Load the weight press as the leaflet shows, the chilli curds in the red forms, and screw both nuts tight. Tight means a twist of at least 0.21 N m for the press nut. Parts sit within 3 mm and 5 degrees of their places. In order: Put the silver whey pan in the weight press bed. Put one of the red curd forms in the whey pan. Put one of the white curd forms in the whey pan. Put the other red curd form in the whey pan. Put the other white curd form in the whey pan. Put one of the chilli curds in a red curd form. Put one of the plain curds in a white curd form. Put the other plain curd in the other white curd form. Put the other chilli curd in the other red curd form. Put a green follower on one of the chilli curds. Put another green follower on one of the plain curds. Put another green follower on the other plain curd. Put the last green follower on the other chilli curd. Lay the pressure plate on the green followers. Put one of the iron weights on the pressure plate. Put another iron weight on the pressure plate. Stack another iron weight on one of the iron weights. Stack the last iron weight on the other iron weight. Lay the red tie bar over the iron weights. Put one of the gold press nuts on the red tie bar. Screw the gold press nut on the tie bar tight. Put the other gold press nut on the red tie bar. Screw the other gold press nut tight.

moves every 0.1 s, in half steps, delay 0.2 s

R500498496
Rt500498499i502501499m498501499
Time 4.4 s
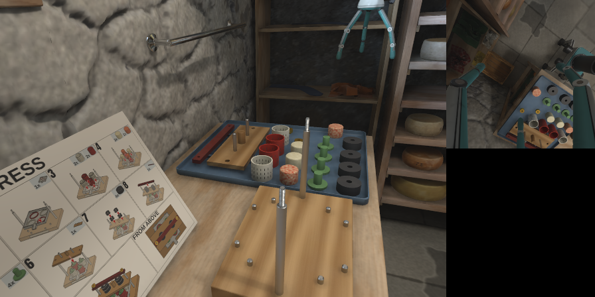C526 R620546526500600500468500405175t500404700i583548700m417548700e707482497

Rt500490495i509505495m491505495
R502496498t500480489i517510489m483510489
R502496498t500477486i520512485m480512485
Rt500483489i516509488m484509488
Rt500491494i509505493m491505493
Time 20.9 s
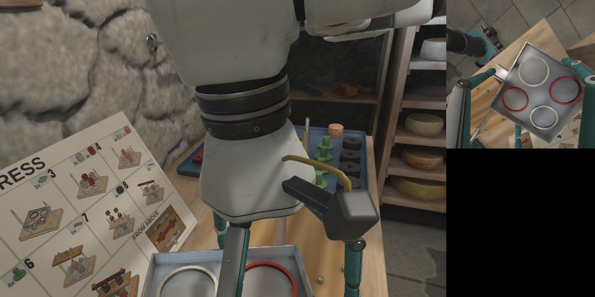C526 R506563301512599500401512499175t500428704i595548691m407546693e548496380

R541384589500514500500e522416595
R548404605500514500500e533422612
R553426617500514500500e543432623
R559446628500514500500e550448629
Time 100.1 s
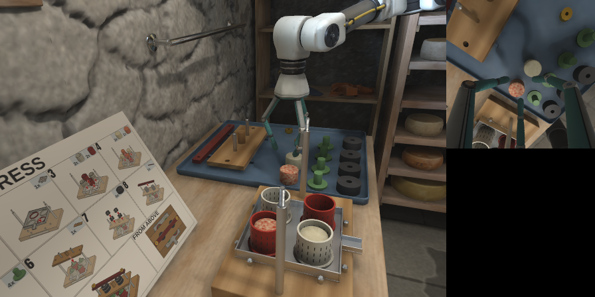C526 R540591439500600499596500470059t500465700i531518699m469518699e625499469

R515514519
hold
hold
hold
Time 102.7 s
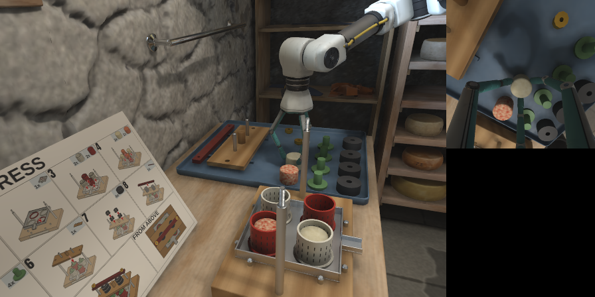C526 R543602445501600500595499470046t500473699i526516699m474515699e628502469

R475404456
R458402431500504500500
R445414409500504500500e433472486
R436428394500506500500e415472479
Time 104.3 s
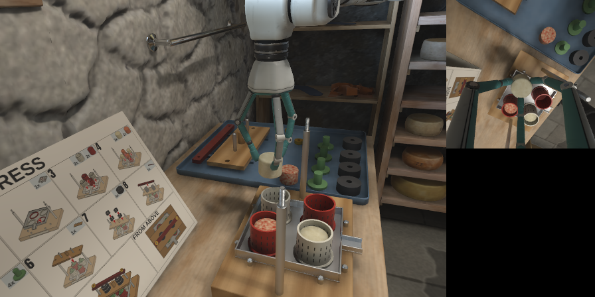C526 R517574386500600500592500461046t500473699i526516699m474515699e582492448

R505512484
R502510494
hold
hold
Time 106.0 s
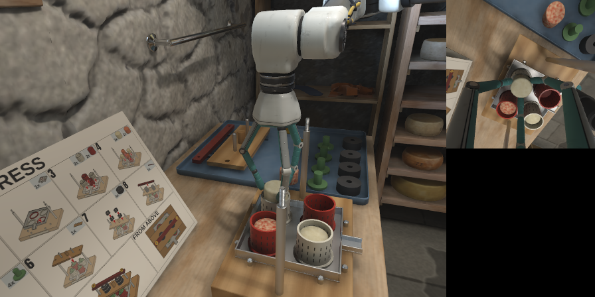C526 R519586380500600500592500460045t500473699i526515699m474515699e580498446

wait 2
Rt500502499i496498499m504498499
R500496498t500501500i500500501m500500501
R500494498t500499500i501500500m499501500
R500490500t500498500i501501500m499501500
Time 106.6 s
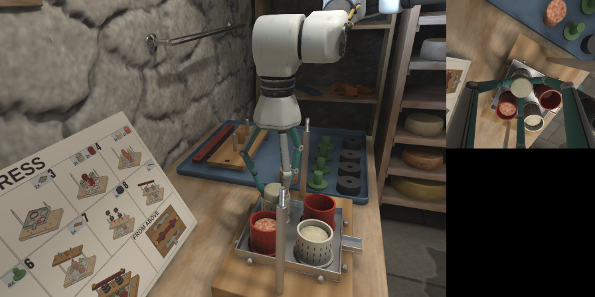C526 R519587380500600500592500460046t500472699i526516699m474515699e580499446

R500482506t500498500i502501499m498501499
R497476516500498500500t500495500i503502500m496502500
R487474543500496500500t500494500i503502500
R480478575500494500500i502501500
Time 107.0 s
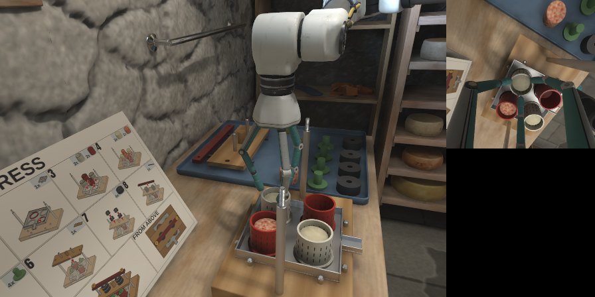C526 R518585381500600500592500460051t500470699i528517699m472517699e580498447

R480486603500492500500e546488537
R489496618500490500500t500499500e558492543
R513508621500490500500e571498550
R537518618502488500500e585506555
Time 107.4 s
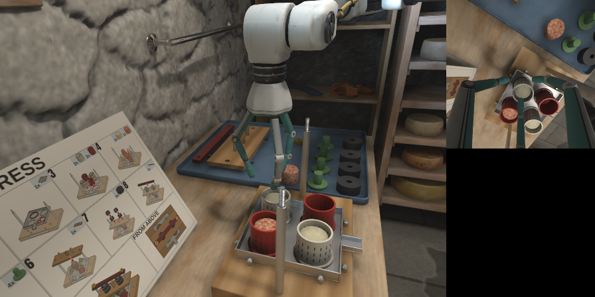C526 R515583392500600500593500463058t500465699i531518699m470518699e586496452

R562526608502488500500e595510556
R578532599502488500500
R587536587500488500500
R586538577500490500500
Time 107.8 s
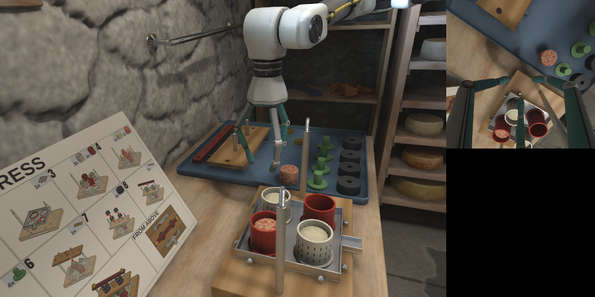C526 R521586411500600500595500469059t500464699i531518699m470518699e600497460

R571536560
R552532543502496500500
R531524522
R514514509
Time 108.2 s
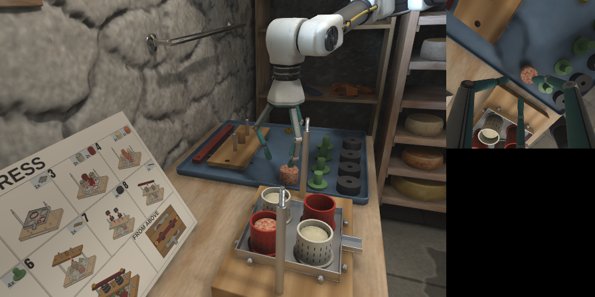C526 R533592424500600500597500474059t500464699i531518699m470518699e614499466

hold
hold
hold
hold
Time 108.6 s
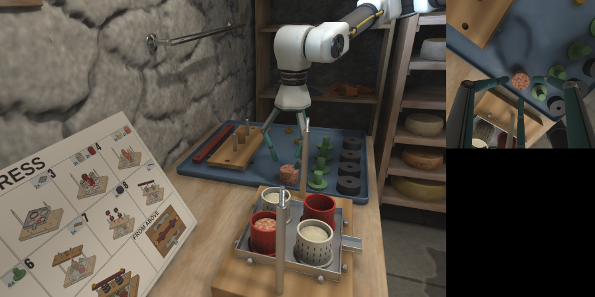C526 R536595426500600500597500475059t500464699i531518699m470518699e616500466

R502514500
R500532500
R500544500
R500544500t500502500i498498500m502498500
R500532498t500505500i496497500m504497500
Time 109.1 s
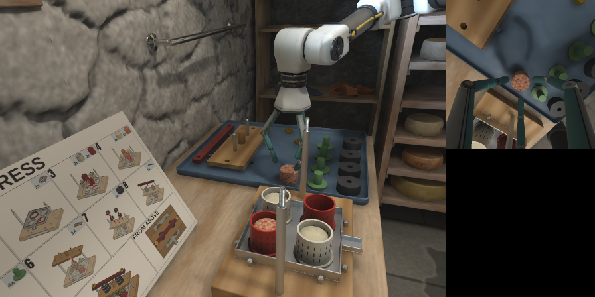C526 R536598427500600500597500475059t500464699i531518699m470518699e615502466

R502518498
Rt500505500i496498500m504498500
Rt500505500i496498500m504498500
Rt500505500i496498500m504498500
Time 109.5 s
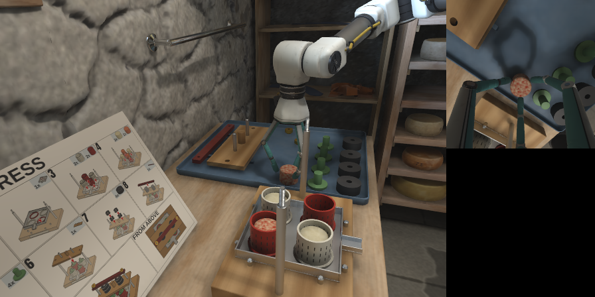C526 R536603427500600500597500475050t500469699i527516699m473515699e615504466

Rt500502499i497498499m503498499
Rt500505499i492496498m507495498
hold
R500490498t500505499i493496498m507496498
R500476496m507497498e502484502
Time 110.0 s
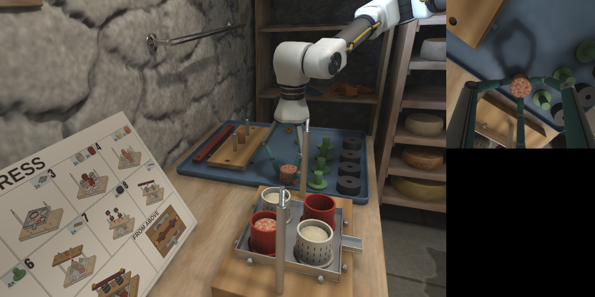C526 R536603427500600500597500475046t500471699i526515699m474514699e615504466

R489456485500498500500
R472436464
R453424441500496500500
R436420424500494500500
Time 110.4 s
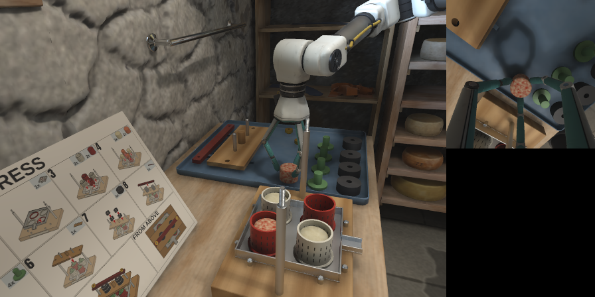C526 R535599426500600500597500475046t500471699i526515699m475515699e613501466

R429420416500492500500
R423422411500490500500
R425422405500490500500e407466450
R428424404500488500500e409466447
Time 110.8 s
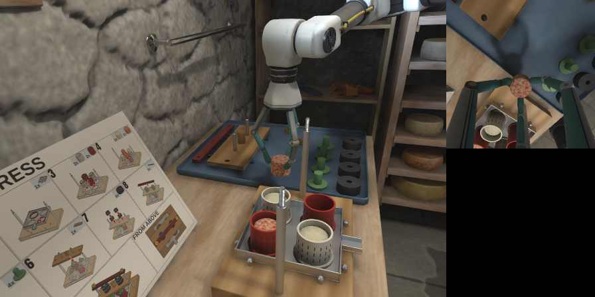C526 R525588415500600500598500478046t500471699i526515699m475515699e601497461

R436424396500488500500e413464443
R452428389500488500500e421470443
R483438387500490500500e443470455
R525454387500490500500e464480470
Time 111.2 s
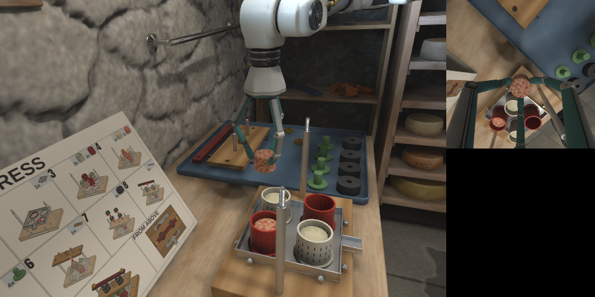C526 R514576400500600500599500484046t500471699i526515699m475515699e586491451

R564476398500490500500e489484489
R597498414500490500500
R612512430498490500500
R618526441498492500500
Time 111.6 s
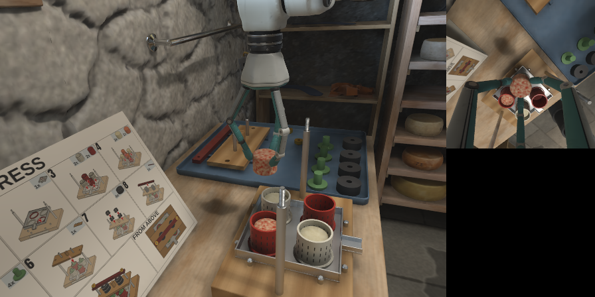C526 R517569382500600501600500490046t500471699i526515699m475515699e581488447

R603530452498492500500
R578530463
R550526475
R525520485
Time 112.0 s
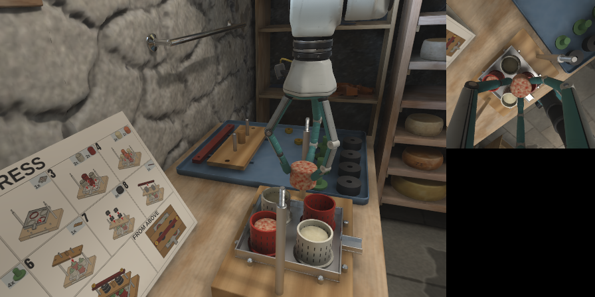C526 R535573373499600500600501495046t500471699i526515699m475515699e584491450

R512516493
R504510496
R502506498
hold
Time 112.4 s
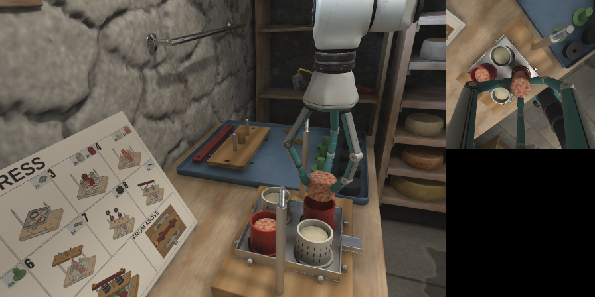C526 R539577371500600500600500496046t500471699i526515699m475515699e584493450

hold
hold
R500502498
R498506500
R498516500
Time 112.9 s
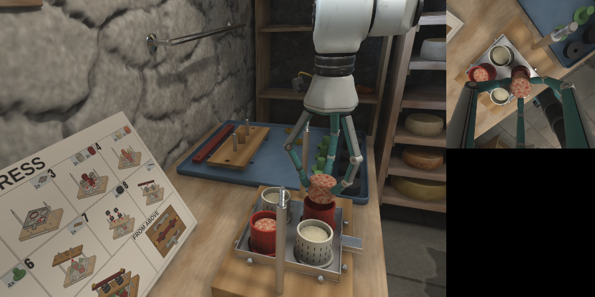C526 R539578371500600500600500496046t500471699i526515699m475515699e585494450

R500524500
R502530498
R502532496
R500530496
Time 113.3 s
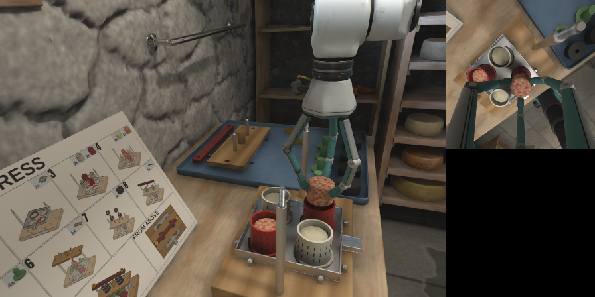C526 R539581372500600500600500496046t500471699i526515699m475515699e585496450

R500528496
R502520498
hold
hold
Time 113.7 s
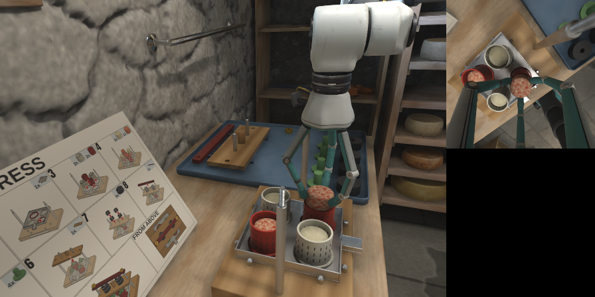C526 R539586372500600500600500496046t500471699i526515699m475515699e584499450

hold
hold
Rt500502499i497498499m503498499
R500496498t500499500i500500501m500500501
Ri501500500m499500500
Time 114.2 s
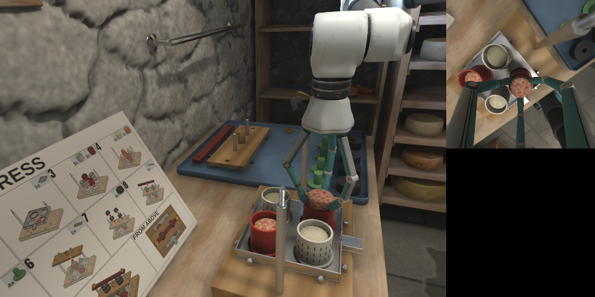C526 R539587372500600500600500496046t500471699i526515699m475515699e584499450

Rt500499500i501501500m499501500
Rt500498500i502501499m498501499
Rt500495500i504502500m496503500
Rt500495500i503502500
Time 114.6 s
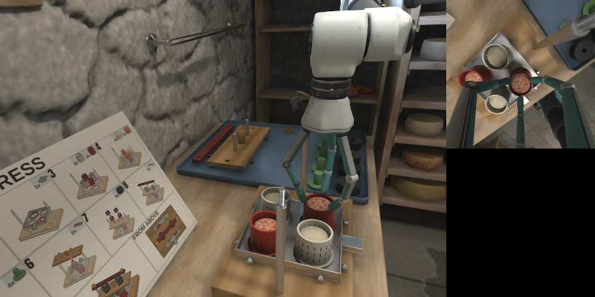C526 R539587372500600500600500496050t500469699i528516699m473515699e584499450

hold
R502488496i501501500
R502472496m499500500
R502444498502504500500
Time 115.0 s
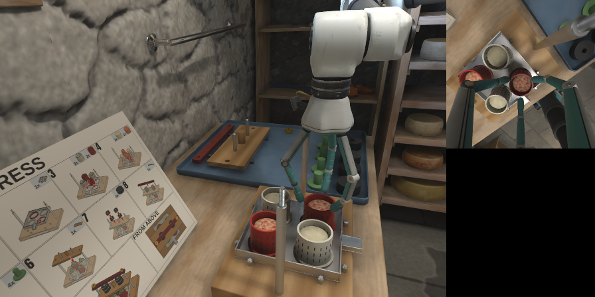C526 R539586372500600500600500496058t500465699i530517699m470518699e584499450

R504414502502508500500
R505390510502512500500t500505500i495497500m505497500
R509372521500516500500t500511500i490495500m510494500e531424520
R516368537500518500500t500511500i490494500m510494500
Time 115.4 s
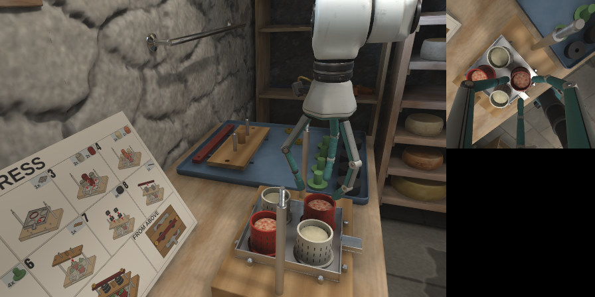C526 R539575372500600500600500492056t500466699i530517699m470517699e585493451

R525372554500520500500t500503499i495497499m505497499
R534390574500522498500t500501500i499499500m501500500
R542414597500524498500t500501500i498499500m502499500
R547444613500524498500t500506499i493496498m507496498
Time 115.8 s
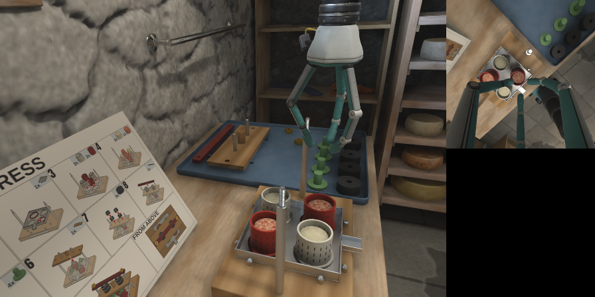C526 R542555380499600500598501482036t500474699i521512699m479512699e594482456

R551472623500524498500t500502500i499499500m501499500e631506558
R551498627500526498500t500502500i496498499m504498499e635516552
R549522627502526500500t500498501i503502501m497502501
R547542623502526500500t500499501
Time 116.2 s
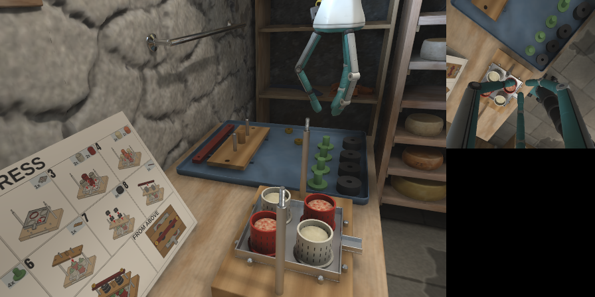C526 R549549399500600499595500469029t500478699i517510698m483510698e613481465

R545558619502526500500i503502501m497502501
R543568615502526500500
R542576611502524498500
R540582607502524500500
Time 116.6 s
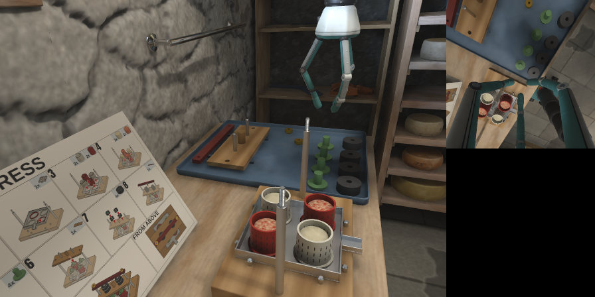C526 R556557419500600499589500455033t500477700i519511699m481511699e633488470

R538586604502524500500
R538590602502522500500
R536592600502522500500
R534596596502520500500
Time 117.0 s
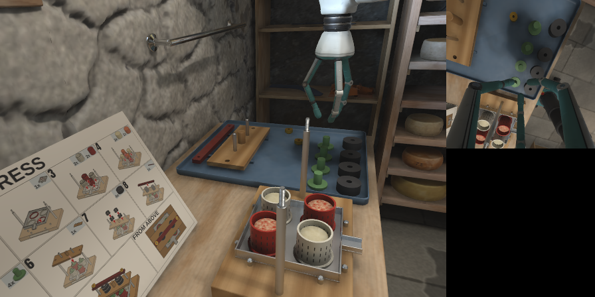C526 R562571437500600499583500444033t500477700i520512699m481511699e647494471

R533598590502518500500
R528590574502514500500
R521578553
R512556531502506502500
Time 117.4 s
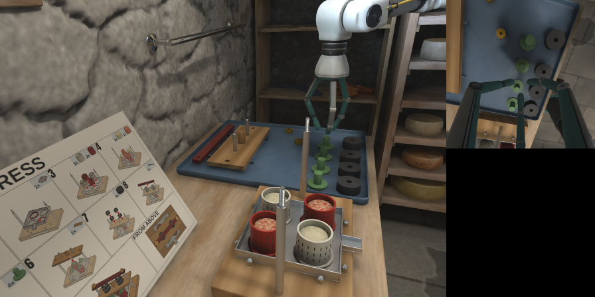C526 R567587452501600500576499435033t500477700i520512699m481511699e655497470

R507534512
R504516504
R502506498500500500500
R500500498
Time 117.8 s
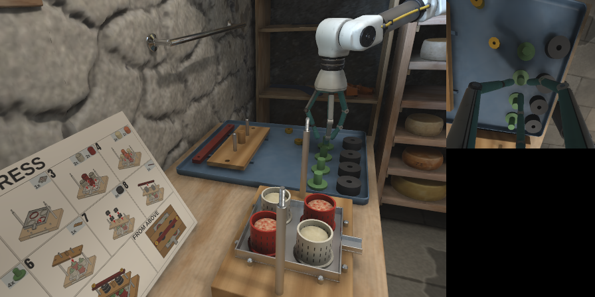C526 R569594456500600500575500434033t500477700i520512699m481511699e657499470

hold
hold
hold
R500506498
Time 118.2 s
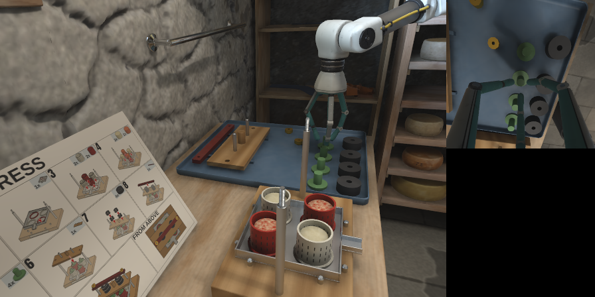C526 R569595456500600500575500434033t500477700i520512699m481511699e656499470

R500518498
R502532498
R502540498e492502502
R502540498
R500534498502500502500t500503500i498499500m502499500
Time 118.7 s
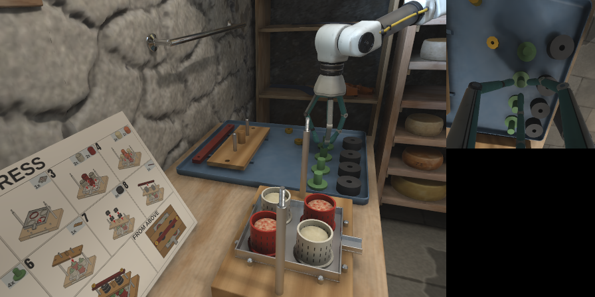C526 R569599456500600500575500434033t500477700i520512699m481511699e655499470

R500522498t500505500i496498500m504498500
R502512496t500505500
Rt500505500i496498500m504498500
Rt500505500i497498500m504498500
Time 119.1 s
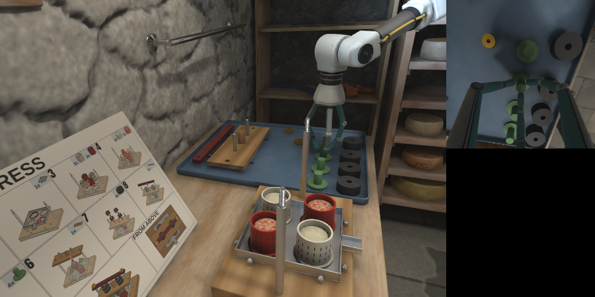C526 R568604456500600500575500434025t500482700i516510699m484510699e654500470

Rt500505500i497498500m504498500
Rt500501500i501500500m504497500
R500498498t500504499i496497499m504497499
Rt500509497i489493496m510494496
R500490498t500511496i486492495m511493495
R498474496
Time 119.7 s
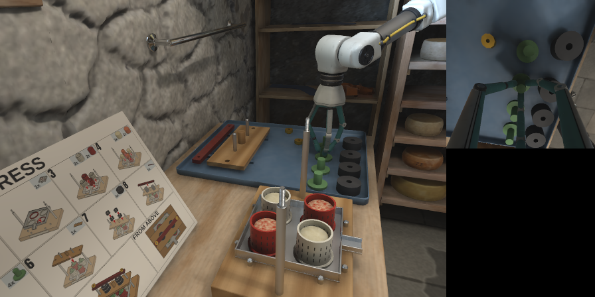C526 R569604456500600500575501434019t500485700i515509700m487508700e654500470

R483454487500498500500
R454436471500494500500
R423428453500490500500i487491495m512493495
R403426442500486498500
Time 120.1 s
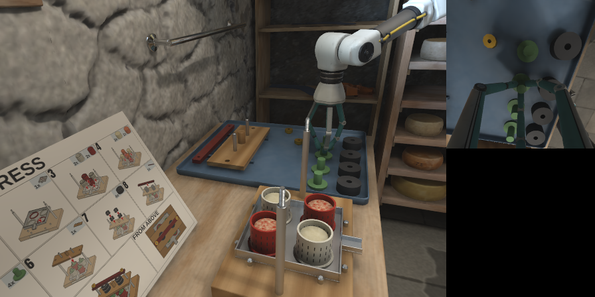C526 R567600456499600500575501434017t500487699i514509699m487508699e653499470

R394428432500484498500e390486500
R394432422500482500500t500510496i486491494m512492495e388478495
R399438410500480500500m513492495
R406448398500480500500
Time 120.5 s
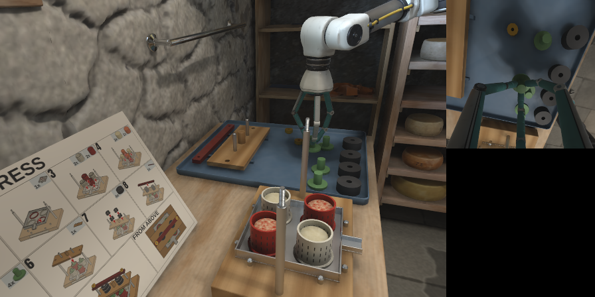C526 R552589447500600500580500440017t500487699i514509699m488508699e637497470

R415454387500480500500t500511497i485491495
R423462377500480500500i485491494m514492494
R434470370500478502500t500512496
R440474364500478502500i484490494m515492494e394490462
